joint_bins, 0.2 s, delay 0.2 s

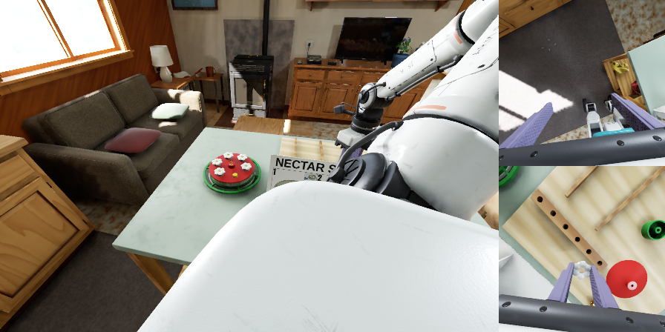R joints 28 139 -91 105 -44 43 -20, 52 -643 99, 0 0 -100, -58 -81 0, 35. L joints 145 24 -124 74 -42 99 -141, 464 177 409, 0 0 -100, 0 -100 0, 128. Torso joints 397. Base. Head -62 40. Camera 110 -75 526, 36 -68 -64, -88 -47 0

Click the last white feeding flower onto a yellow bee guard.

107 122 161 135 124 126 161 49 128 128 128 128 128 128 128 255 128 128 128 128 128 128
